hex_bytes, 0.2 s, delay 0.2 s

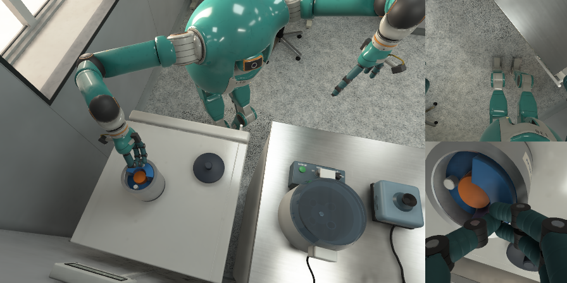R -265 722 282, 14 95 -28, 5 27 96, 0, tips 0 -4 143, 12 2 144, -12 6 146. L 425 586 491, 0 100 0, -85 0 -52, 126, tips 0 75 145, 12 -74 147, -12 -74 147. Base. Camera 878, -3 90 44, 100 3 0

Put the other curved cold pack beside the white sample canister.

80780C832800800800FFF800800800800800800800800800800800800800800800000800800800800800800800800800800800800
